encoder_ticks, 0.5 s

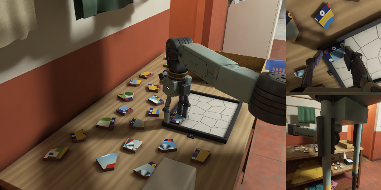R joints -43 100 89 102 80 89 -15, 727 -76 34, 1 0 -100, -70 -71 -1, 62. Torso joints 554. Base. Camera 707 776 560, 14 -87 -47, -99 -16 0
1562,3189,3055,3204,2958,3064,1883,62,554,0,0,2048

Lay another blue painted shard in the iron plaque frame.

1570,3195,3051,3188,2951,3070,1890,86,554,0,0,2048
